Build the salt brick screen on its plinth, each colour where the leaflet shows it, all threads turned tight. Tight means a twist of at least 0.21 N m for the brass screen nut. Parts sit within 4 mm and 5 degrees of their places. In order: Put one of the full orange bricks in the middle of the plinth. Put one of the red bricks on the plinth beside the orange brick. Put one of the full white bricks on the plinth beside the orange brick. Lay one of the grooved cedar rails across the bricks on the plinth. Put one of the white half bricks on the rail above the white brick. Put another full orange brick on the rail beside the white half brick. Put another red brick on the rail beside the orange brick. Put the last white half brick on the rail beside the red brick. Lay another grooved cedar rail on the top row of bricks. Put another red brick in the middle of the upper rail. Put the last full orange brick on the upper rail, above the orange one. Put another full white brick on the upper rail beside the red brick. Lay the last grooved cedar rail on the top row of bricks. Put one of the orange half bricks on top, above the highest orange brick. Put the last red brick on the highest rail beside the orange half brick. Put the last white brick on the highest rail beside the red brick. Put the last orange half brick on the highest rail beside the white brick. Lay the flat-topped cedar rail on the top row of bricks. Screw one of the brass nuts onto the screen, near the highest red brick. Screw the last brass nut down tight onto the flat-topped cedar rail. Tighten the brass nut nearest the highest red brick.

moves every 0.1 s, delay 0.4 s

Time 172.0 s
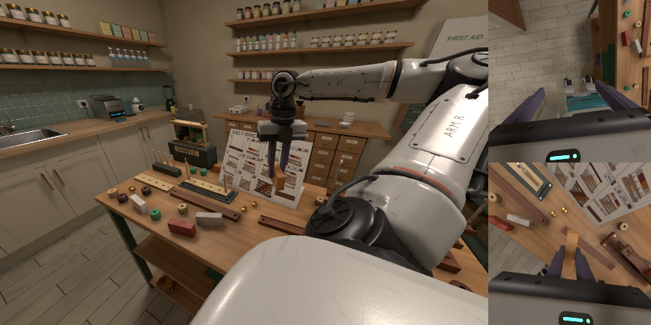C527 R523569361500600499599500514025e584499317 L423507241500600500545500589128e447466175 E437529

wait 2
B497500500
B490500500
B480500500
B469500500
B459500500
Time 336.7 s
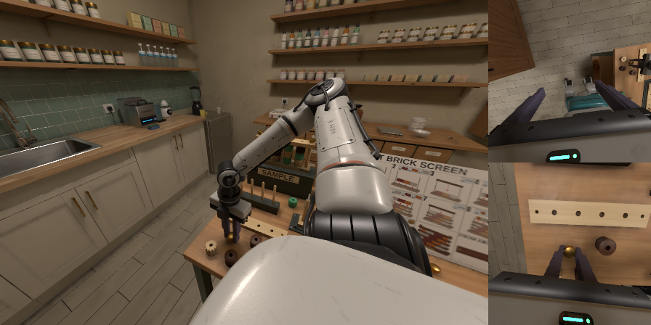C527 R486620344500600499585499447029e547509347 L423507241500600500545500589128e447466175 E437529

R521479508500469499500
R521483509500468499500
R521485509500468500500
R522485509500468500500
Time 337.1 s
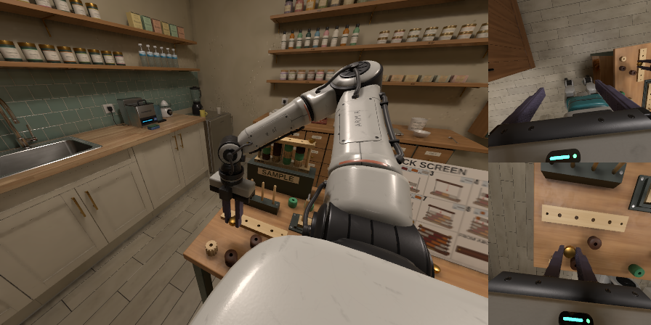C527 R491602346500600499596500470029e557502341 L423507241500600500545500589128e446466175 E437529

R522484509500468500500
R522484509501468499500
R521485509501467499500
R521485509500467499500
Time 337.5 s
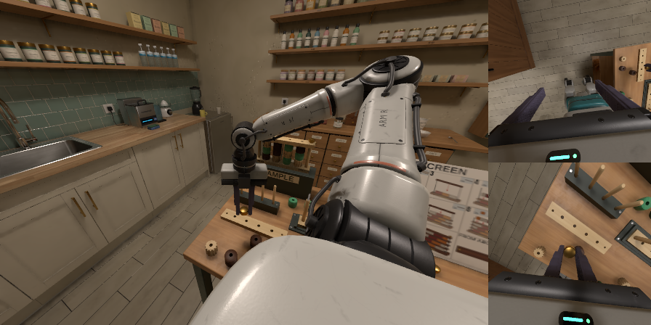C527 R500596349500600499599501512029e568501334 L423507241500600500545500589128e447466175 E437529

R522484509500468500500
R522484509500468500500
R521484509500468499500
R521485509500468499500
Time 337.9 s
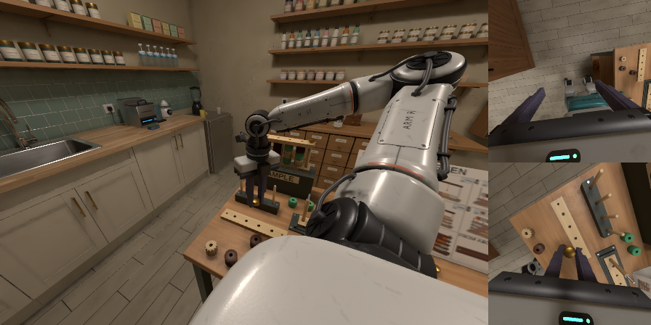C527 R509590353500600499582500558029e576500327 L423507241500600500545500589128e447466175 E437529

R521485509500467500500
R522484509500467500500
R522484509500468499500
R521484509500468499500
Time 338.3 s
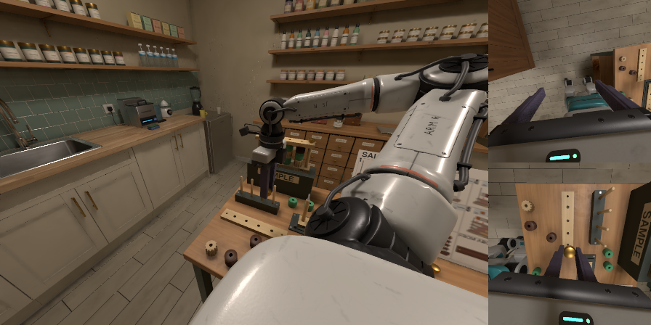C527 R518583357500600499546501589029e583502321 L423507241500600500545500589128e447466175 E437529

R521485509500468500500
R521485509500468500500
R521484509501468499500
R521484509501468499500
